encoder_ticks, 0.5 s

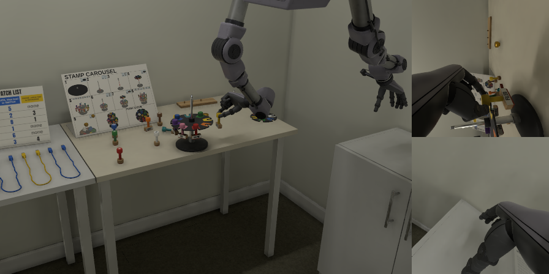R joints 33 -16 36 152 35 -158, 604 17 991, 0 0 -100, 100 0 0, 96, tips 15 -12 123, 26 105 124, 5 106 125, -16 106 122, -40 102 103. L joints -25 -2 64 -57 -94 87, 12 396 940, -79 30 -54, -24 -95 -17, 9, tips 15 -31 125, 22 -65 126, 5 -45 64, -12 -42 58, -28 -39 52. Torso joints 769. Base. Camera -910 -1100 1608, 45 79 -41, 87 -49 1
2425,1868,2457,3776,2449,256,96,15,-12,123,26,105,124,5,106,125,-16,106,122,-40,102,103,1760,2020,2780,1404,981,3038,9,15,-31,125,22,-65,126,5,-45,64,-12,-42,58,-28,-39,52,769,0,0,2048

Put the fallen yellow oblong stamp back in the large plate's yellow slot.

2426,1868,2456,3776,2449,256,96,15,-12,123,26,105,124,5,106,125,-16,106,122,-40,102,103,1717,2024,2801,1395,1005,3062,0,17,-39,123,21,-55,124,5,-45,64,-11,-41,58,-27,-39,53,769,0,0,2048
